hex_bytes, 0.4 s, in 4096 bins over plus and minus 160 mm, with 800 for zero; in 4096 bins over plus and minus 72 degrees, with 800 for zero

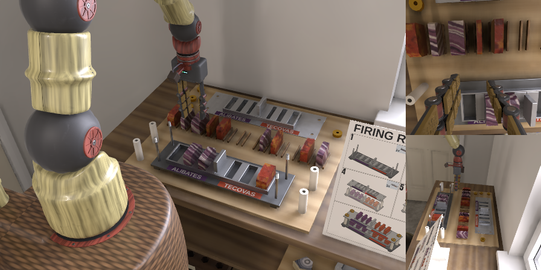R -89 811 1110, 0 100 -1, 88 0 -47, 42. Base. Camera 956, -5 63 77, 100 8 0

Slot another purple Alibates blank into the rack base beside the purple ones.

B376B09D8800800800ADA800800800
